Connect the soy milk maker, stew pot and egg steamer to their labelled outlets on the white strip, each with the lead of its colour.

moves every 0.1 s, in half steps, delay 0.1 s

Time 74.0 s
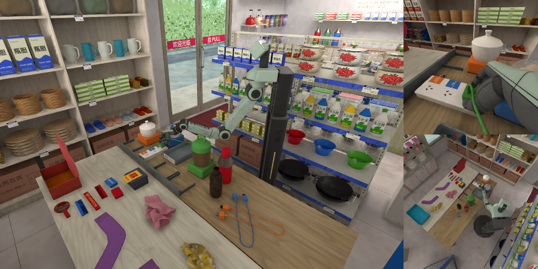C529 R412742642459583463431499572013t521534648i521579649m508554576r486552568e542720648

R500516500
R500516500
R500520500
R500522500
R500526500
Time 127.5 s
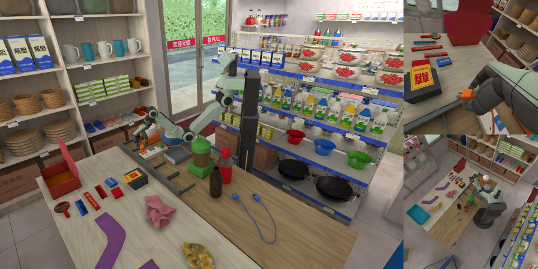C529 R386714591515596475402517509014t519532649i521578650m508554575r487552567e467714630

R488534512534518498500
R491530515534518498500
R491526520534516498500
R493524521534516498500
R494522522534516498500
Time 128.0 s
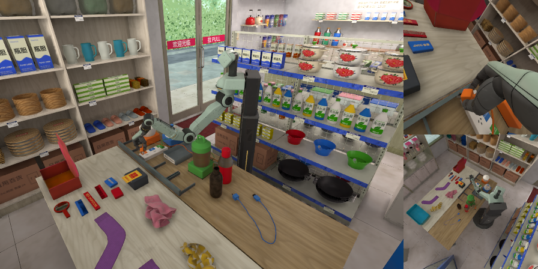C529 R383723596516599503406514530014t519532649i521578650m508554575r487552567e468710622

R494522522533514495500
R495522524533514495500
R497522525535514496500
R497520525535512496500
R500520524535512496500
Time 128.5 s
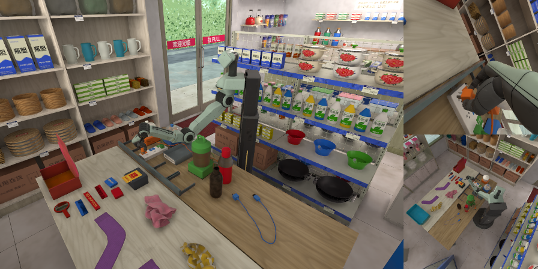C529 R382729604522592531412505546014t519532649i521578650m508554575r487552567e467706615

R501520527535510496500t503524493i503479493
R502518525532508497500t503516496i502486496
R502520523529506498500t502513497i501489497
R501524516525504498500t502512497i501490497
R501526512518502499500
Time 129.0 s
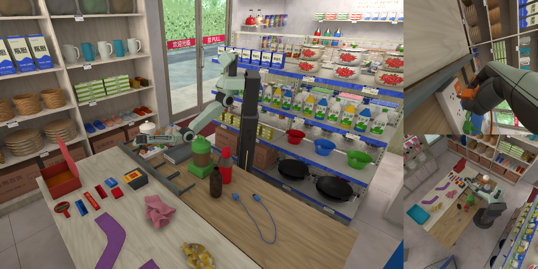C529 R383734612528578556416492553015t520532649i520578650m508554575r487552567e467702611

R501518507509502500500t502513497i502488497
Rt501512497i502489497
hold
hold
Ri501489498
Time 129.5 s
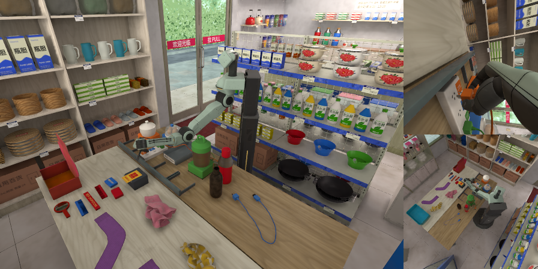C529 R383737614529575560417489554015t520532649i521579649m508554575r487552567e466701610

hold
hold
hold
hold
hold
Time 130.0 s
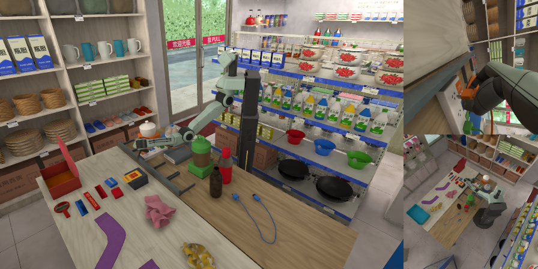C529 R383737614529575560417489554015t520532649i520579650m508554575r487552567e466701610

hold
hold
hold
hold
hold
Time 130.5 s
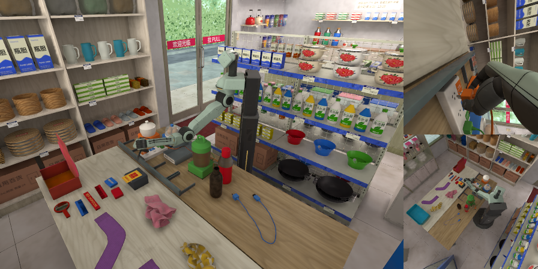C529 R383737614529575560417489554015t520532649i520579650m508554575r487552567e466701610

hold
hold
Rt500512497
hold
hold
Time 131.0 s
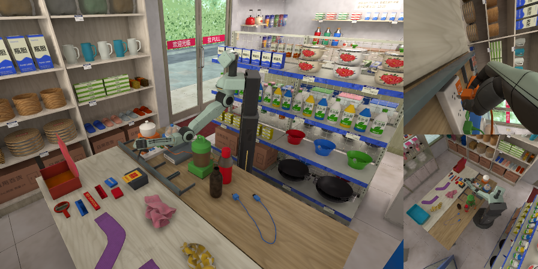C529 R383737614529575560417489554015t520532649i520579650m508554575r487552567e466701610

hold
hold
hold
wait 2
R500500500
R500506500499502497500
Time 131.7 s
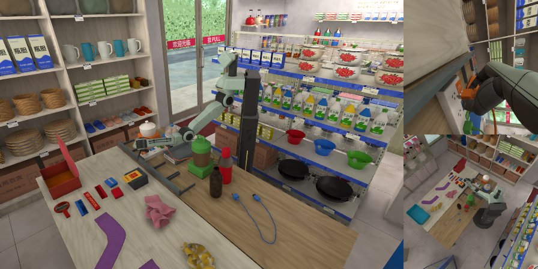C529 R383737614529575560417489554015t520532649i520579650m508554575r487552567e466701610

R500510500497506497500
R500508500496506498500
R500502500498502499500
hold
hold
hold
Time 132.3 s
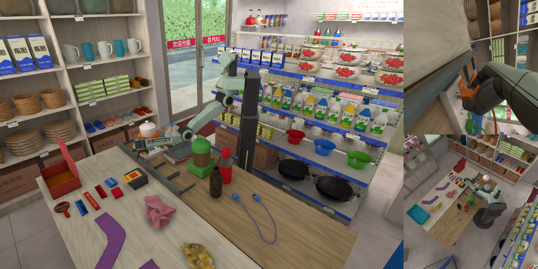C529 R383738613532575558418492557015t520532649i520579650m508554575r487552567e465698610

hold
R501502498502502501500
R501506498
R498508499t499511497i502488497
R499510502
R499510502
